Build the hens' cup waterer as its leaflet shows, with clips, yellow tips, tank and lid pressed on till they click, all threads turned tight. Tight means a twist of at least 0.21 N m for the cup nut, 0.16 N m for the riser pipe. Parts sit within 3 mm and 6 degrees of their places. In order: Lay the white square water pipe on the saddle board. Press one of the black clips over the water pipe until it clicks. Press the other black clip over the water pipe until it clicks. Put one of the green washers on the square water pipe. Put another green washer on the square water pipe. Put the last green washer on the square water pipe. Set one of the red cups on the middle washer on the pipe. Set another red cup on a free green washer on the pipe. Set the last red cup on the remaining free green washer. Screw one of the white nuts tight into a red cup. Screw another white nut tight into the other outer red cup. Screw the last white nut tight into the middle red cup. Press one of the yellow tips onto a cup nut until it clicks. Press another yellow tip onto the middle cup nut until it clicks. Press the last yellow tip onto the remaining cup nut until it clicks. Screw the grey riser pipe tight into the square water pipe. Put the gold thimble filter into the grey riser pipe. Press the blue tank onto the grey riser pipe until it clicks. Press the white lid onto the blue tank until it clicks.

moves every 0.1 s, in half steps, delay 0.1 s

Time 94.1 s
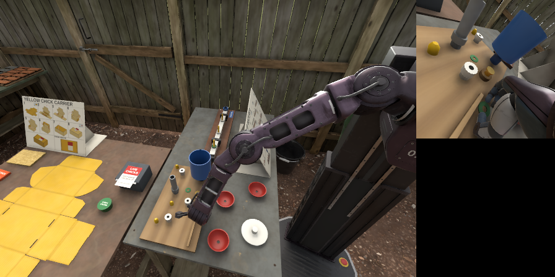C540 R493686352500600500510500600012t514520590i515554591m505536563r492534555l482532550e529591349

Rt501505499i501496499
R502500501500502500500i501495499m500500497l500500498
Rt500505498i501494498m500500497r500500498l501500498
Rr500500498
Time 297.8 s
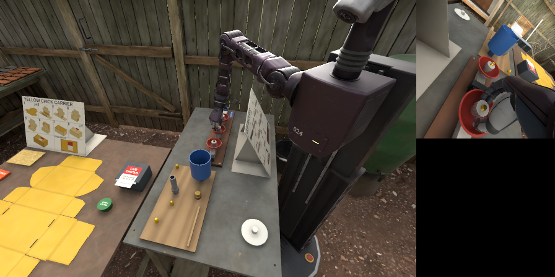C540 R511663468504599513465513407034t513516604i520563605m505563605r491534553l482533547e524553468

R504498498501382498500
R504500498500382500500r500500501l500500501
R504500498500380500500l500500501
R503498500500380497500
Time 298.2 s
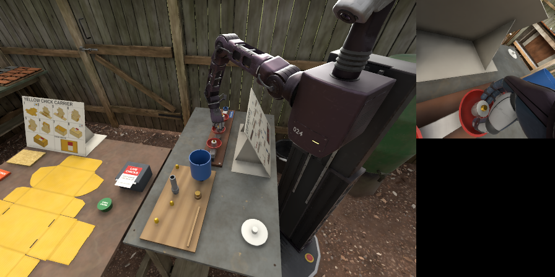C540 R512663468493599513545514412034t513516604i520563605m505563605r491534555l482533549e520555466

R503498500501380498500
R503498500500380500500
R501498498500380500500
R500498500501382498500
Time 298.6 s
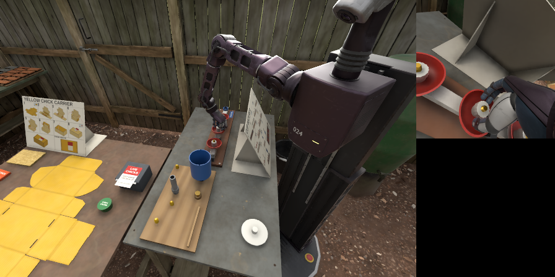C540 R512663468486599503596514476034t513516604i520563605m505563605r491534555l482533550e516554463

R499498502500382500500e472488471
R499500502500380500500
R500498500500382500500
R500498500500382500500
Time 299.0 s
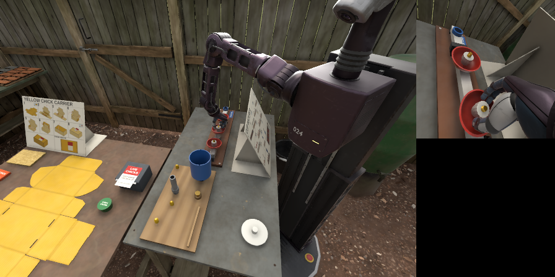C540 R512663469489599492582514556034t513516604i520563605m505563605r491534555l482533550e511551457

R498498499500384500500
R498500499500396500500
R498500499499410502500
R500500497499444502500
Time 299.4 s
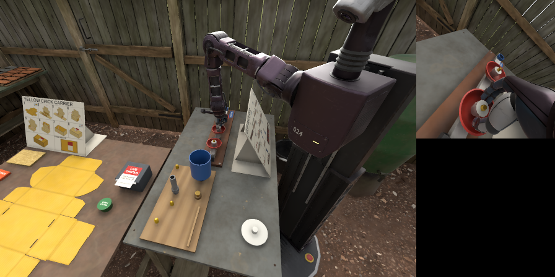C540 R512663468499599486516514598034t513516604i520563605m505563605r491534555l482533550e509550455

hold
hold
R498498499502500501500
hold
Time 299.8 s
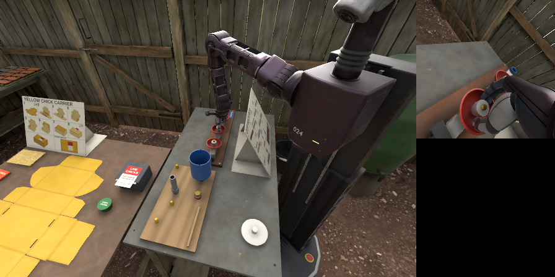C540 R512663468502599486492514599034t513516604i520563605m505563605r491534555l482533550e511551456

hold
Rt500505500i500491500m500491500
R501500498500502500500
R501500498500506500500t500505500i500495500m500496500
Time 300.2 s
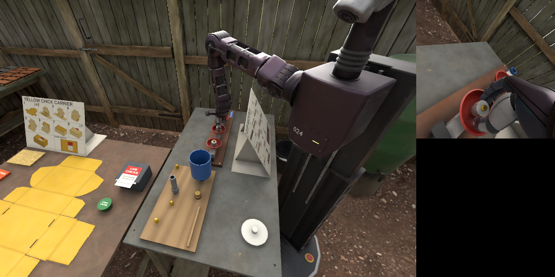C540 R512663468501599486492514599028t513518605i520558605m505558605r491534555l482533550e511551456

R501500498500512500500t500504500i500501500
R501498498500528500500t500504499i500498499m500499499
R501498498500550500500t501509498i499494499m500495499r500500498l500500499
R503500500501580498500t501514496i499491498m500492498l501500498e483500482
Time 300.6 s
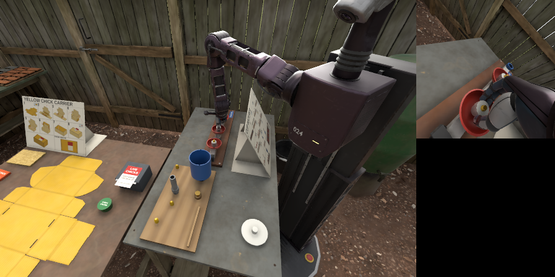C540 R512663468499599486506514599023t513521604i520556605m505556605r491534555l482533550e510551456

R504500498501604498500t501511497i499494498m500494498r500500498
R504500495502614501500t501510498i499495499m500496499r500500498l501501498
R504498495500618503500t502512497m500496498r500500498l501500498
R504498495499618502500t502513497i499494499m500494498r500500498l500500498
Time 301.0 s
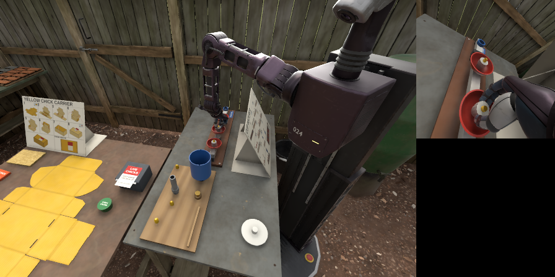C540 R512663469490599491570513570021t512521604i520555605m505555605r492534552l482533547e508551454

R504500495498620499500r500500498l500500498
R502500494498620499500t503515496i499492498m500492498r500500498l500500498
R502500494500620500500r500500498
R499500494500620500500r500501498l500501498
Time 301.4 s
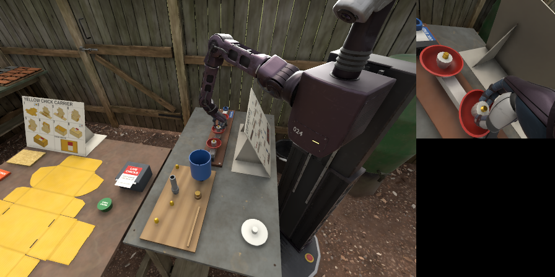C540 R512663468486599501599514494021t512521604i520554605m505555605r492534550l482533545e514553460

R499500494500618500500
R498500496500618500500
R500500497500618500500r500501498l500501499
R500500497500618500500
